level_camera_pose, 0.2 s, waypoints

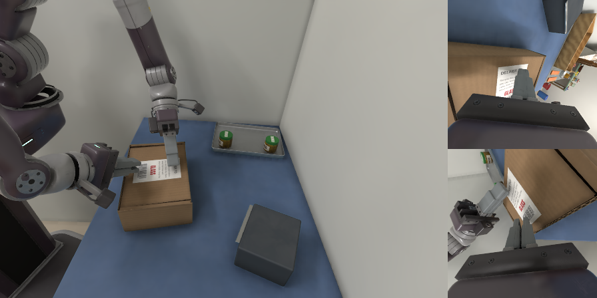R -188 391 406, 45 53 71, -29 85 -45, 7. L -96 393 431, 21 72 -67, 17 -70 -70, 0. Base. Camera 497, 5 62 78, 100 -8 0
R453598351545553571471585455007 L476598358521572433517430430000 B500500500

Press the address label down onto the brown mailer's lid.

R453590351545554571471584455047 L476591360522572434517431430040
